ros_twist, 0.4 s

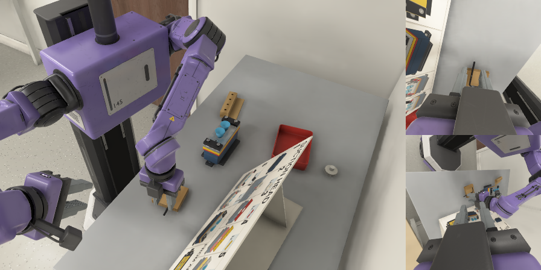R 419 -351 278, -23 67 -71, -24 66 71, 30. L 440 -173 74, 0 0 -100, -94 -33 0, 30. Base. Camera 820 -468 808, -45 53 -72, 75 66 1

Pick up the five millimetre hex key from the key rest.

right_twist: {linear: {x: 0.000, y: 0.000, z: 0.000}, angular: {x: 0.00, y: 0.00, z: 0.00}}
right_gripper: {position: 0.030}
left_twist: {linear: {x: -0.002, y: -0.002, z: -0.055}, angular: {x: 0.01, y: -0.02, z: -0.02}}
left_gripper: {position: 0.030}
cmd_vel: {linear: {x: 0.000, y: 0.000}, angular: {z: 0.000}}
